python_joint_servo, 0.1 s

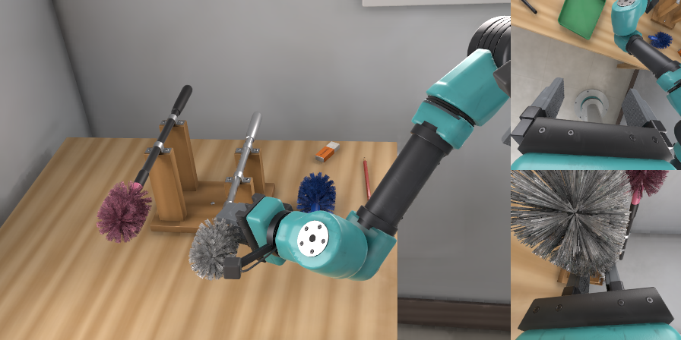R joints -19 76 67 -118 69 34, 888 3 918, 80 -56 -22, 25 -3 97, 25. L joints -22 5 126 -43 37 -129, 513 192 1144, 44 -5 -90, 1 -100 7, 94. Camera 730 769 1575, 12 -80 -59, -99 -7 -10
right.servo_j([-0.332, 1.320, 1.167, -2.051, 1.209, 0.597])
right.gripper.move(0.025)
left.servo_j([-0.388, 0.095, 2.201, -0.747, 0.638, -2.244])
left.gripper.move(0.094)

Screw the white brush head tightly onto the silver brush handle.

right.servo_j([-0.361, 1.295, 1.116, -1.784, 1.109, 0.311])
